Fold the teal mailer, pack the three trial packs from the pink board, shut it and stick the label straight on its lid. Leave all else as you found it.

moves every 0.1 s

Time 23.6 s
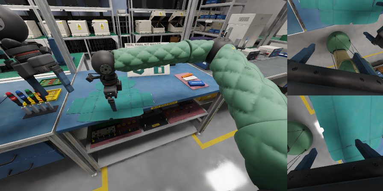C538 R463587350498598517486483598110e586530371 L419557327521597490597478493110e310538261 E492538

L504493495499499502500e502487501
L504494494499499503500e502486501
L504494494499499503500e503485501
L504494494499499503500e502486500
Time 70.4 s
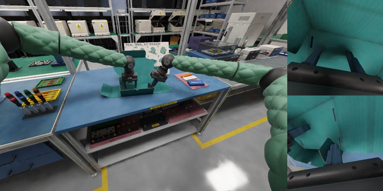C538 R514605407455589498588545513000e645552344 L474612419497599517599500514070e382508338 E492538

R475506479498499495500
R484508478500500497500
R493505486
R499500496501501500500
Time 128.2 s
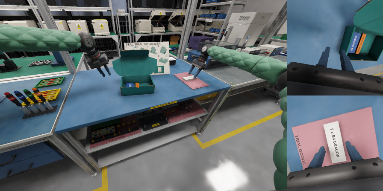C538 R606603451468594489467500594059e655549334 L438578405524596517596474512031e339507303 E492538

R493514497
R495511497
R497505498
hold
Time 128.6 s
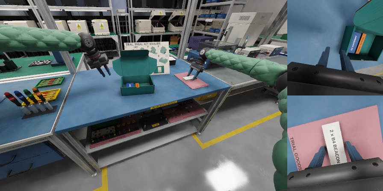C538 R605609450468594489467500594059e656551334 L438578405524596517596474512031e339507303 E492538

R499497499
R499498499500500500474
hold
hold
hold
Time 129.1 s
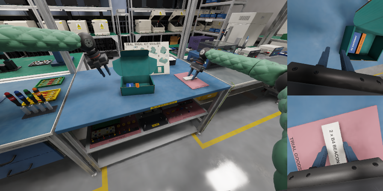C538 R604609450467594488467500594045e656551334 L438578405524596517596474512031e339507303 E492538

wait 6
R500497498
hold
hold
hold
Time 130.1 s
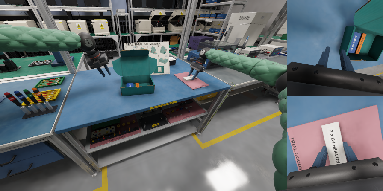C538 R605609450467594488467500594045e656551333 L438578405524596517596474512031e339507303 E492538

R498473499
R496450497500502500500e494485506
R488447492501508499500e499480500
R478462486501514499500
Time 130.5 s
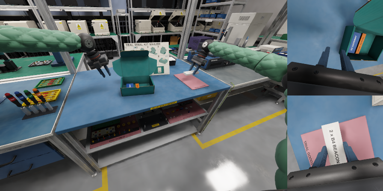C538 R601593448468594492475500597045e657546332 L438579405524596517596474512031e339507303 E492538

R467478480501522499500
R459488475501528500500
R454493472501531500500e510496488
R454493471501531500500e507495491
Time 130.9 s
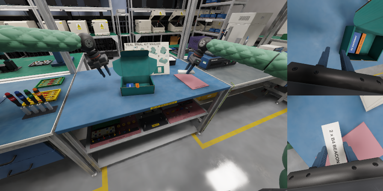C538 R584589438468595507515498599045e663543325 L438579405524596517596474512031e339507303 E492538

R454492471501531500500e504494494
R455493472501531500500e500494499
R455493472501532499500e496492504
R455494471501532499500e492492509
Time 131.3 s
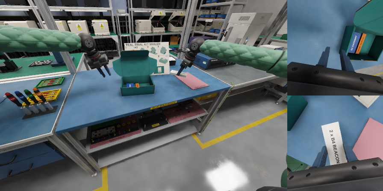C538 R566587427476595522558496581045e665540322 L438579405524596517596474512031e339507303 E492538

R455494471502531500500e488490513
R455493471501531500500e482488519
R455494473501530500500e477487524
R453495477501528500500e470487530
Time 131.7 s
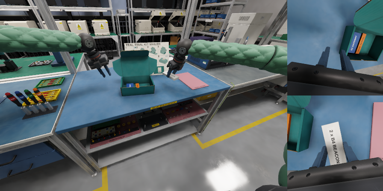C538 R547585416489594532587494548045e660534327 L438579405524596517596474512031e340507303 E492538

R450497483500524500500e464488535
R446498489500520501500e459490538
R443500497500516503500e454491539
R442502502499512504500e451494538
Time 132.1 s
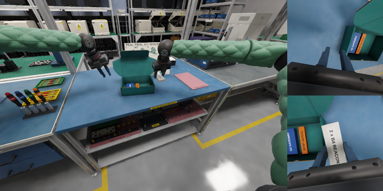C538 R527585413496594534597495525045e644529341 L439579405524596517596474512031e340507303 E492538

R442504505499510504500e449498537
R444510505500509503500e449503535
R458523505e461511527
R473537504501502501500e470519521
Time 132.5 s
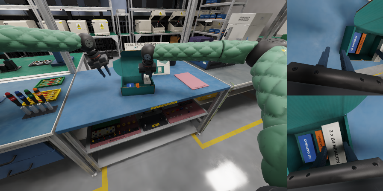C538 R504593416497594534599499513045e626529355 L439579405524596517596474512031e340507303 E492538

R489544502e485524513
R498544500e494525508
R502533499e497520505
R501519499500500500510
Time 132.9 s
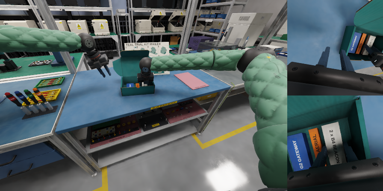C538 R502610416496594534599500512045e622537358 L439579405524596517596474512031e340507303 E492538

R501508499500500500506
R500501499
hold
hold
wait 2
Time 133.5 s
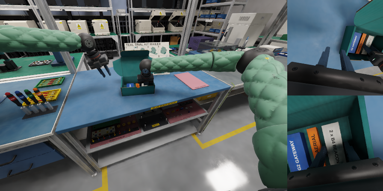C538 R502611416496594534599500512051e622538358 L439579405524596517596474512031e340507303 E492538

hold
R502499499
hold
hold
hold
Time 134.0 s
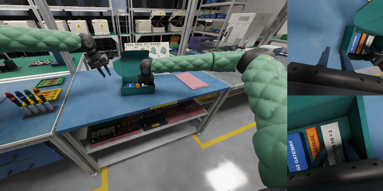C538 R502611416496594534599500512051e623538358 L439579405524596517596474512031e340507303 E492538

R500473498 L501492508503513499505
R502449497500499500485e502481496 L501485517505525498500
R507439496499497501500e507477492 L500482520506530497500
R515446497498494502500e515484488 L501481520507530497500
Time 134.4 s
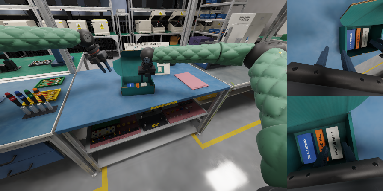C538 R503595415495594534599500514041e625531355 L439574411531594514594472483036e340512306 E492538

R530455500497488504500e529495481 L501481520507530497500
R542464503496481506500e539504475 L502482520507529497500
R548469506495478507500 L502482520507530497500
R543472507496476506500 L501482519507529497500
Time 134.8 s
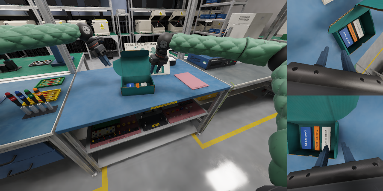C538 R521577417478595524590510542036e641530344 L439566421541591506572472437036e343518312 E492538

R533474512497474506500 L499483519507529497500e518515524
R523475516498473505500 L498483519507529497500e521512525
R513478521499472505500 L498482519507530496500e524512527
R506478525501469505500 L499483519507530496500e528511530
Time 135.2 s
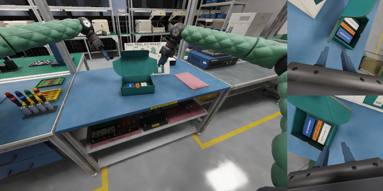C538 R530567425464593509565518574036e647534340 L438559429547588496537476410036e349522320 E492538

R501480527502468505500 L500486519505528496500
R500481527502469504500 L501493519501523497500
R500480527502468505500e467504526 L504507519494515497500
R499481527502469505500 L507518517488506497500
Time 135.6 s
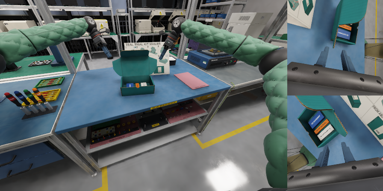C538 R530559437456590493523519595036e639536347 L440559438548585479509472404036e361526331 E492538

R498483527500470505500 L505516510490502498500
R496491525497475504500 L501505502
R491503521491483502500
R488516517487492499500
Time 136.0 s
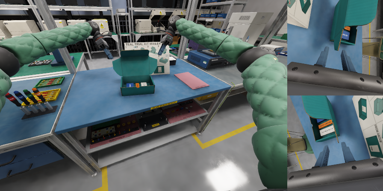C538 R528558447457585471492529596036e623537357 L441562439549583474507466406036e367529335 E492538

R490516510490498498500
R496506503496500499500
hold
L500497498
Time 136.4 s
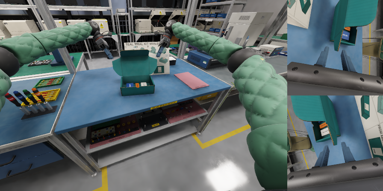C538 R527562449458584465491535593036e615539361 L441562439549583474508466406036e367529335 E492538

hold
hold
R498500500
Re488500506
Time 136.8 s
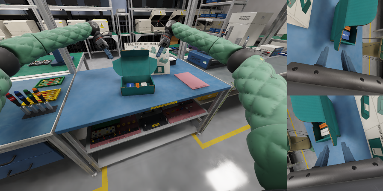C538 R527562449458584465491535593036e615539361 L441562439549583474508466406036e368529335 E492538

R498499499
R499497498
hold
hold
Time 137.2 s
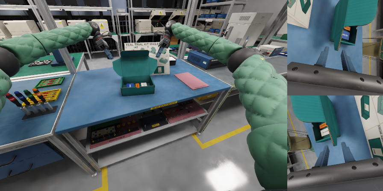C538 R526562449458584465492535593036e615539361 L441562439549583474508466406036e367530335 E492538

R494509491505500500500 L506509492504499501500
R489518483508499501500 L513519485507499501500e489509494
R489519484506499501500 L512519486506499500500
R492511492 L508511493
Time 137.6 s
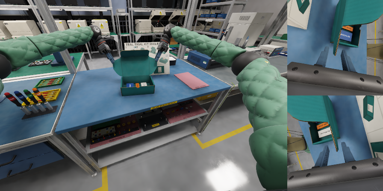C538 R523568445458586471490527596036e620542359 L445569435548585480509473404036e362531332 E492538

R496506497501500500500 L504506498
R499502499
hold
R500498498500500500464 L500498498500500500465
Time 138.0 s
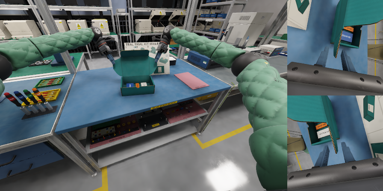C538 R522570444458586472490527596036e620543359 L446570435548585480509472404036e362532332 E492538

hold
hold
hold
R499498499
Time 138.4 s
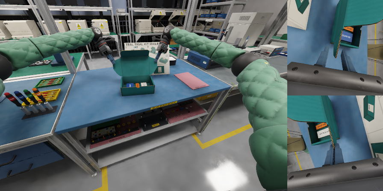C538 R522570444458586472490527596002e621543359 L446570435548585480509472404030e362532332 E492538

hold
hold
hold
hold
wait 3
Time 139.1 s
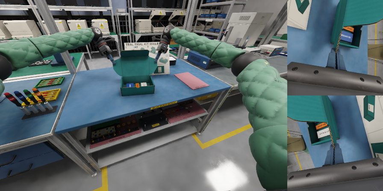C538 R522570444458586472490527596002e620543359 L446570435548585480509473404002e362532332 E492538

R500497498 L500497497
L500496497
R500497498
hold
hold
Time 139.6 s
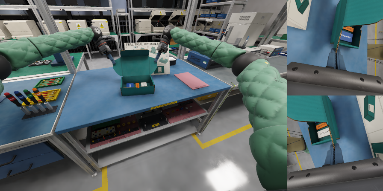C538 R522570444458586472490527596002e621543359 L446570435548585481509473404002e362531332 E492538

R500499497500507498500e498498500 L500498496500494502500
R500498493501515496500 L500498493500486504500e495496495
R499495489502522494500 L502496489500478506500e491489491
R498495487503527493500 L503495487500473507500e489484488
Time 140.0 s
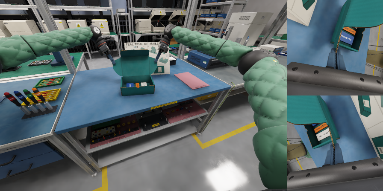C538 R522569442458589481510526596002e626539355 L447569433547588490528474408002e357527327 E492538

R497495486503529493500 L505495486500470508500e491481487
R496495486503529493500 L506495486501470508500e495478489
R494496485504529493500 L507496486502470508500e499474490
R493497485505529494500 L509496487502470508500
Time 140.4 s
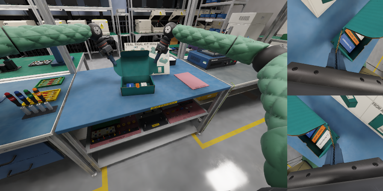C538 R521568436463593503552518584002e634532349 L449568427536593511567482428002e352516320 E492538

R493497485505529494500 L510496487503469507500
R492498485506529495500 L511498487504469506500e512471497
R491499485507529496500 L512498487505470506500e517469499
R491499486507529497500 L512499488505470505500e522470502
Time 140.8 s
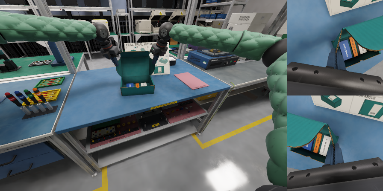C538 R518568431474594522580508560002e636525347 L453568423521594528591492460002e355502316 E492538

R490500487507528498500 L512500489506471504500
R490501489507525499500 L511500491506473503500
R491501490507524499500 L510501492506475502500
R492502489509521500500 L509502492508479501500e524483508
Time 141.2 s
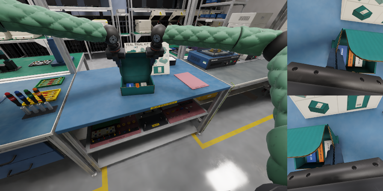C538 R514568427491591541598500520002e632520348 L459568419498591542600500504002e364490316 E492538

R496507484517513502500 L506507485516486502500
R501512478524505503500 L504511478524494503500
R503516475528500504500 L503516474528499503500
R503519477529500503500 L501518476529500504500
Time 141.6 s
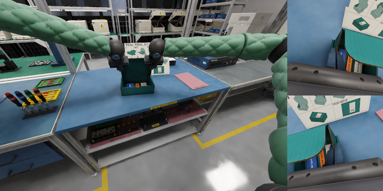C538 R513572420494576564600501509002e638523345 L461572413490576564599500516002e366484314 E492538

R502522481529500503500e509529500 L501522481528500504500
R502524484529501504500e506532503 L501524484528499503500
R502526485529501504500e503538506 L501525485529499503500
R501525487528500503500e499541508 L501524486527500503500
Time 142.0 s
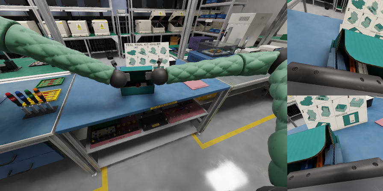C538 R514583412490538592599502510002e641536345 L462583405487538592599498515002e368494322 E492538

R500516491518500502500e496530507 L500515491518500502500
Re498515504
hold
hold
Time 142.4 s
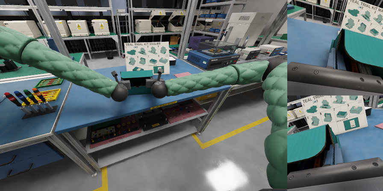C538 R514587410489522597599503510002e641542346 L462587403486523596599498514002e370499327 E492538

L499499499500500499514
R500500500
hold
hold
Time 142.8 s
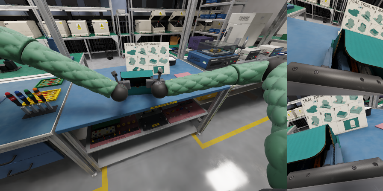C538 R514587410489523597599502511002e641542346 L462587403487523596599497514016e370500327 E492538

L500498496
L502495485e490516502
L501492473498500500484e482518497
L490488471489501497500e468501478
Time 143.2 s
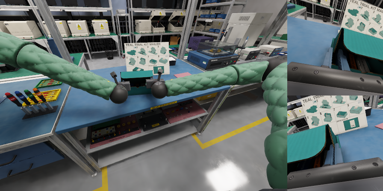C538 R514587410489522597599502510002e641542346 L463586398487524596599497515016e366503326 E492538

L479485477479503493500e458486458
L474481489473503491500e454480449
L474482502471503490500e464482453
L479481513470503490500e472494466
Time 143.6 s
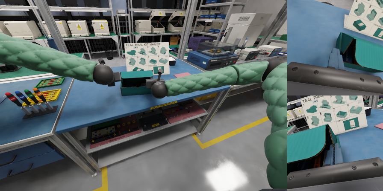C538 R514587410489523597599502510002e641543347 L453580393494557582599491513000e349496307 E492538

L485481519470504491500e476516484
L493484525470504492500e490523505
L499488528470504494500e510513520
L505487531469504495500
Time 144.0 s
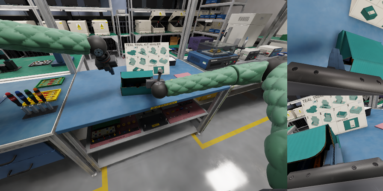C538 R515587410490522597599502510002e642542347 L450573405507589545598486513000e345500305 E492538

L510487531469505496500
L517491529470504497500
L525496527469504498500
L536503524470504500500e567517559
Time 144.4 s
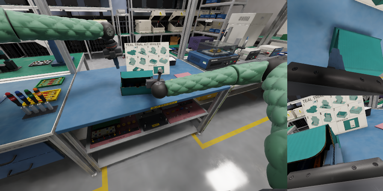C538 R514587410490522597599502510002e641542346 L458570418512599501598488513000e361504322 E492538

L545508520472503502500e576519558
L550515513478502504500e575521551
L548521507485501505500e565523540
L534523499492500504500e544520526
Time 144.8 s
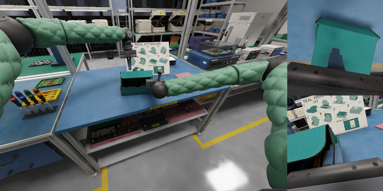C538 R514587410489522597599502510002e641542346 L475577423507596473599497513000e389510341 E492538

R499499499500500500514 L519521492496500503500e524516515
L507513493e512513509
L502504497e508508506
hold
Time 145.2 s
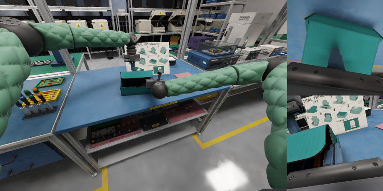C538 R514587410489522597599502511002e641542346 L481583421504595469599500513000e393513344 E492538

hold
hold
hold
L499499498
R499497496
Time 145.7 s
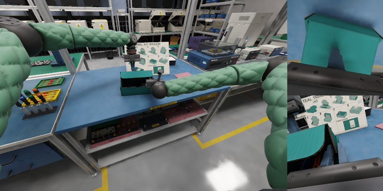C538 R514588410489522597599502510016e641543346 L481583421504595470599500513000e393513344 E492538

R500495485
R502493473498500500484e503497497
R501494471488499498500e503487495
R498495475477499495500e504477495
